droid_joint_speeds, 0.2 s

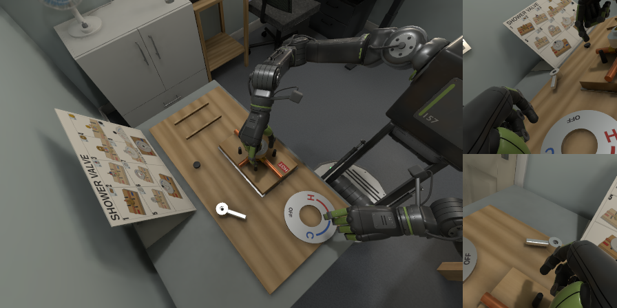R joints 37 62 -22 109 81 -70 23, 480 -268 126, -6 38 -92, 97 24 3, 41, tips 15 9 118, 15 87 123, 6 44 74, -10 40 66, -21 39 60. L joints 47 30 -51 127 34 -73 42, 442 -6 114, 19 -29 -94, -80 51 -32, 43, tips 15 -4 123, 16 -80 114, 6 -44 74, -10 -40 66, -21 -39 60. Torso joints 394. Camera 707 -55 720, -22 -41 -88, -81 58 -7

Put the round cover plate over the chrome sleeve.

[0.83, -0.90, -0.53, -0.77, 0.43, -0.65, -1.93, 0.71, 0.005, 0.031, -0.019, 0.006, -0.042, -0.050, 0.000, 0.000, 0.000, 0.000, 0.000, 0.000, 0.000, 0.000, 0.000, -0.14, -0.79, -0.67, 0.13, -1.70, -1.99, 1.28, 0.70, 0.003, -0.039, -0.057, 0.000, 0.010, 0.000, 0.000, 0.000, 0.000, 0.000, 0.000, 0.000, 0.000, 0.000, 0.000, 0.000]
